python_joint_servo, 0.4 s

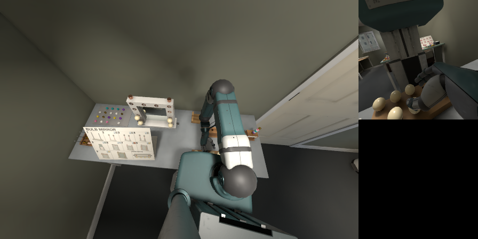R joints -14 75 100 71 -115, 250 11 105, -48 -69 -55, -85 53 8, 46, tips 15 17 124, 22 77 126, 4 77 125. Torso joints 796. Base. Head 12 62. Camera 3 187 949, 46 10 -88, 22 -98 0
arm.servo_j([-0.252, 1.315, 1.753, 1.246, -2.012])
arm.gripper.move(0.046)
arm.move_thumb(0.015, 0.017, 0.124)
arm.move_index(0.022, 0.077, 0.126)
arm.move_middle(0.004, 0.077, 0.125)
torso.move(0.796)
base.move(0.000, 0.000, 0.000)
head.move(0.218, 1.082)

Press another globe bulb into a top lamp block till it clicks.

arm.servo_j([-0.174, 1.378, 1.697, 1.323, -2.039])
arm.move_middle(0.004, 0.078, 0.125)
